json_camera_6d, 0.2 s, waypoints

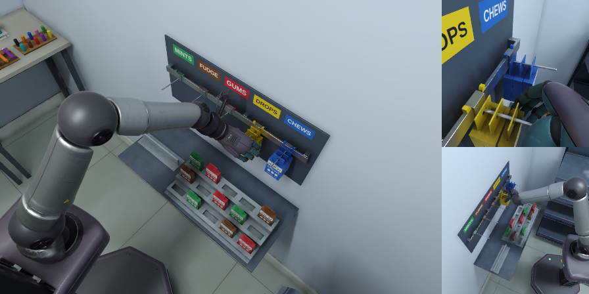R 88 -12 1008, 28 14 95, 78 54 -31, 56, tips 15 10 124, 21 81 125, 4 81 125, -12 75 122, -27 76 109. Base. Camera 1144, 4 -56 -83
{"arm": {"position": [0.088, -0.012, 1.008], "rotation": [0.558, -0.829, -0.047, 0.780, 0.543, -0.311], "gripper": 0.056, "thumb": [0.015, 0.010, 0.124], "index": [0.021, 0.081, 0.125], "middle": [0.004, 0.081, 0.125], "ring": [-0.012, 0.075, 0.122], "little": [-0.027, 0.076, 0.109]}, "base": [0.000, 0.000, 0.000]}

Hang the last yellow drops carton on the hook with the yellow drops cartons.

{"arm": {"position": [0.087, -0.012, 1.008], "rotation": [0.558, -0.829, -0.047, 0.780, 0.543, -0.311], "gripper": 0.066, "thumb": [0.015, 0.004, 0.124], "index": [0.021, 0.089, 0.125], "middle": [0.004, 0.089, 0.125], "ring": [-0.012, 0.088, 0.122], "little": [-0.027, 0.088, 0.109]}, "base": [0.000, 0.000, 0.000]}
